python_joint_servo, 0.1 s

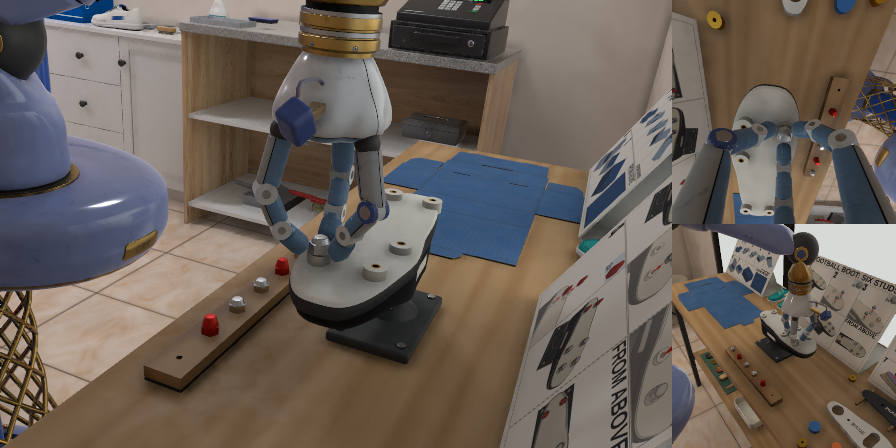R joints -36 46 -71 96 46 72 157, 522 -87 151, -1 0 -100, -93 38 1, 22, tips 0 -19 146, 16 10 146, -16 9 146. Torso joints 494. Base. Camera 703 -518 356, -34 86 -38, 91 40 8
arm.servo_j([-0.622, 0.806, -1.237, 1.680, 0.795, 1.264, 2.736])
arm.gripper.move(0.022)
arm.move_thumb(0.000, -0.019, 0.146)
arm.move_index(0.016, 0.010, 0.146)
arm.move_middle(-0.016, 0.009, 0.146)
torso.move(0.494)
base.move(0.000, 0.000, 0.000)

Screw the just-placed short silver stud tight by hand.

arm.servo_j([-0.585, 0.738, -1.143, 1.678, 0.710, 1.215, 2.325])
arm.gripper.move(0.023)
